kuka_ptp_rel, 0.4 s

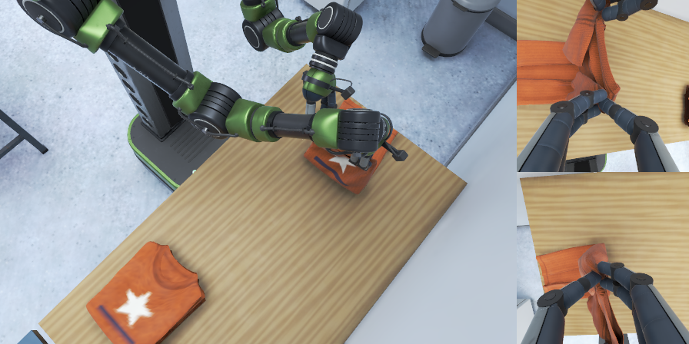R joints -17 48 76 37 -101 118, 695 33 206, 14 0 -99, 3 -100 0, 0, tips 0 -10 144, 12 1 147, -12 2 145. L joints -9 19 123 50 -100 119, 556 34 206, 37 -24 -90, -5 -97 24, 0, tips 0 3 145, 12 -3 147, -12 -8 146. Torso joints 529. Base. Camera 748 -410 1102, -23 26 -94, 74 67 1

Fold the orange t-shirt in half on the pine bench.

R: PTP_REL {A1 1.81, A2 -0.68, A3 1.13, A4 0.82, A5 -1.27, A6 -0.93}
L: PTP_REL {A1 -2.58, A2 0.39, A3 -0.91, A4 -1.88, A5 1.57, A6 0.71}
